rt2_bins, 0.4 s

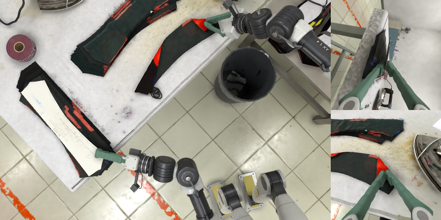R 862 26 779, 46 46 -76, 71 -70 0, 0. L 503 566 795, 47 86 -19, 9 17 98, 1. Camera 503 313 1881, 8 -2 -100, -29 -96 0

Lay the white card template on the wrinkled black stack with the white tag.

0 128 128 128 128 128 128 255 128 128 126 127 129 128 255
